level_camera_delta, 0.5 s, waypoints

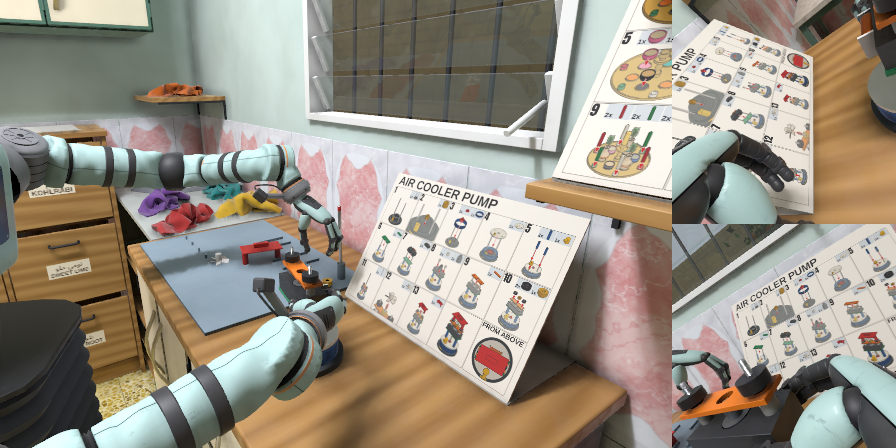R -45 333 618, -39 26 88, 91 0 40, 39, tips 13 16 104, 19 67 106, 4 68 106. L -40 340 855, 0 100 -1, -94 0 35, 38, tips 13 -14 104, 17 -64 105, 4 -64 105. Base. Camera 464, 0 32 95, 100 1 0

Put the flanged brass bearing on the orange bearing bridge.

R501500498500500500485t503537484i499472492m500484496 L512553550500462500499t500500500i500500500m500500500 B500500500
